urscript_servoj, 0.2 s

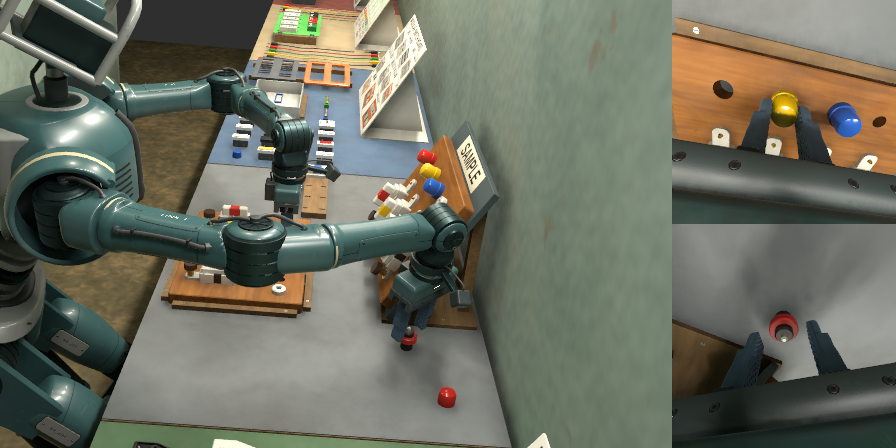R joints 94 38 -96 51 -76 92 -107, 588 -329 844, -8 14 -99, -87 -49 0, 48. L joints 93 14 -89 92 93 -92 62, 439 -1 853, 0 0 -100, -27 -96 0, 27. Torso joints 259. Base. Camera 141 -1335 1595, 25 85 -46, 97 -24 8
servoj([1.6450, 0.6619, -1.6797, 0.8835, -1.3318, 1.6035, -1.8653]) # right
rq_move(144) # right
servoj([1.6214, 0.2515, -1.5477, 1.6079, 1.6161, -1.6062, 1.0814]) # left
rq_move(194) # left
set_torso([0.259])
set_base([0.000, 0.000, 0.0000])

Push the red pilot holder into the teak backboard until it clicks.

servoj([1.6327, 0.6631, -1.6807, 0.8864, -1.3349, 1.5896, -1.8652]) # right
servoj([1.6180, 0.2576, -1.5502, 1.6221, 1.6023, -1.5940, 1.0888]) # left
rq_move(254) # left
